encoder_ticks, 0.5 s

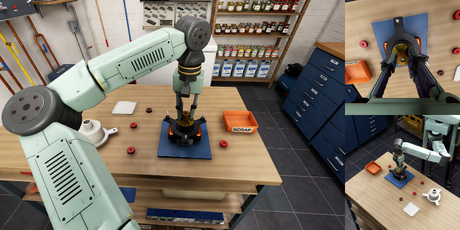R joints -37 107 68 106 66 106 127, 632 -147 134, -1 0 -100, 39 92 0, 26. Torso joints 595. Base. Camera 239 -17 473, 75 -16 -65, -21 -98 0
1630,3265,2820,3256,2804,3249,3495,26,595,0,0,2048

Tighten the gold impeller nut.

1619,3292,2838,3255,2791,3220,3303,41,595,0,0,2048
